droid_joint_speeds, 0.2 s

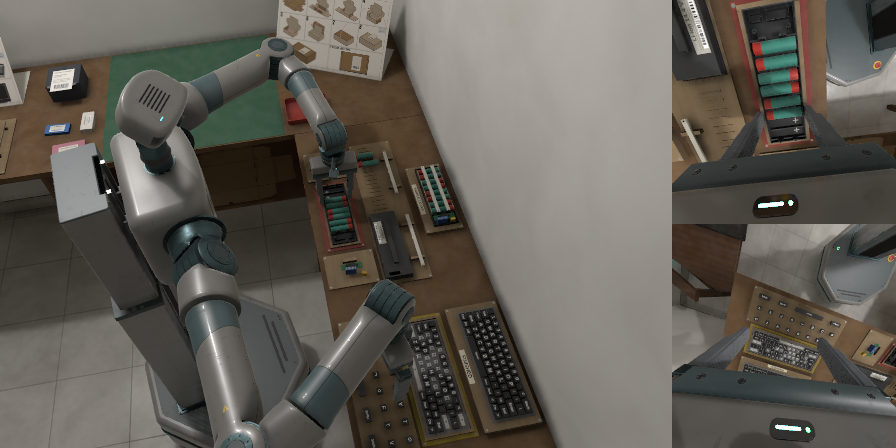R joints 44 100 -27 124 -74 100 -151, 356 -531 1050, 0 0 -100, 0 100 0, 128. L joints 82 32 -95 119 -101 85 -13, 492 103 828, 0 0 -100, -98 20 0, 76. Torso joints 664. Base. Camera 120 -959 2191, 20 57 -80, 93 -37 -4

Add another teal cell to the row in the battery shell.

[0.00, 0.00, 0.00, 0.00, 0.00, 0.00, 0.00, 0.00, 0.18, 0.04, 0.13, 0.01, 0.24, 0.11, -0.06, 0.41, 0.000, 0.000, 0.000, 0.00]
